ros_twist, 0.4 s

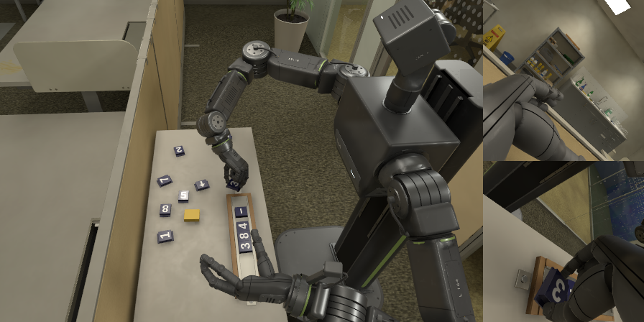R 429 -56 58, 15 30 -94, -89 45 0, 20, tips 12 16 104, 12 61 106, 6 37 56, -8 34 50, -18 34 45. L 478 311 339, 45 -89 3, -89 -45 -5, 81, tips 13 10 103, 18 -89 104, 3 -89 105, -11 -90 102, -24 -88 86. Base. Camera 510 568 829, -11 -68 -73, -99 11 4

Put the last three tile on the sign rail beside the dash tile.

right_twist: {linear: {x: -0.016, y: 0.065, z: -0.034}, angular: {x: -0.01, y: 0.01, z: 0.77}}
right_gripper: {position: 0.005}
right_thumb: {thumb_x: 0.000, thumb_y: 0.000, thumb_z: 0.000}
right_index: {index_x: 0.000, index_y: 0.000, index_z: 0.000}
right_middle: {middle_x: 0.000, middle_y: 0.000, middle_z: 0.000}
right_ring: {ring_x: 0.000, ring_y: 0.000, ring_z: 0.000}
right_little: {little_x: 0.000, little_y: 0.000, little_z: 0.000}
left_twist: {linear: {x: 0.000, y: 0.002, z: -0.001}, angular: {x: 0.00, y: 0.00, z: 0.00}}
left_gripper: {position: 0.081}
left_thumb: {thumb_x: 0.000, thumb_y: 0.000, thumb_z: 0.000}
left_index: {index_x: 0.000, index_y: 0.000, index_z: 0.000}
left_middle: {middle_x: 0.000, middle_y: 0.000, middle_z: 0.000}
left_ring: {ring_x: 0.000, ring_y: 0.000, ring_z: 0.000}
left_little: {little_x: 0.000, little_y: 0.000, little_z: 0.000}
cmd_vel: {linear: {x: 0.000, y: 0.000}, angular: {z: 0.000}}
